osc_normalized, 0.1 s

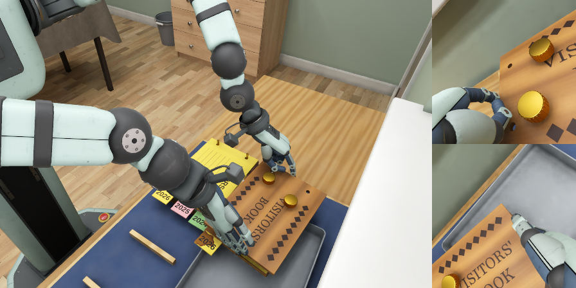R 597 146 153, 30 87 -39, 27 -47 -84, 26, tips 46 87 62, 22 121 81, 4 130 84, -14 123 80. L 568 306 81, -1 -9 -100, -92 -40 4, 0, tips 28 -66 79, 23 -93 102, 4 -34 54, -8 -31 49. Base. Camera 717 -154 595, -40 61 -68, 84 55 1

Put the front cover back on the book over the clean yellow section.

[-0.073, 0.001, 0.000, -0.001, -0.004, 0.004, 0.73, 0.000, 0.000, 0.000, 0.000, 0.000, 0.000, 0.000, 0.000, 0.000, 0.000, 0.000, 0.000, -0.072, 0.000, 0.001, 0.001, 0.000, 0.009, 1.00, 0.000, 0.000, 0.000, 0.000, 0.000, 0.000, 0.000, 0.000, 0.000, 0.000, 0.000, 0.000, 0.000, 0.000, 0.000]
